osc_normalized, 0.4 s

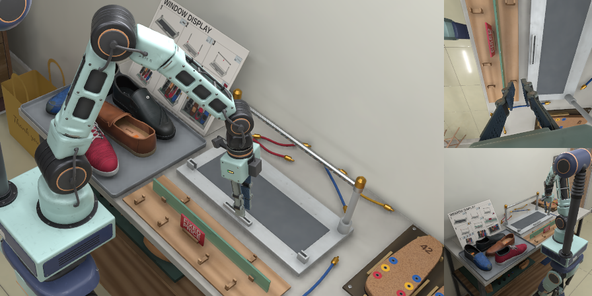R 378 -276 163, 6 -17 -98, 97 25 1, 20. Base. Camera -500 -941 1380, 55 48 -68, 72 -69 10

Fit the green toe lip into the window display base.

[-0.274, 0.181, -0.293, 0.050, 0.009, -0.339, 0.71, 0.000, 0.000, 0.000]
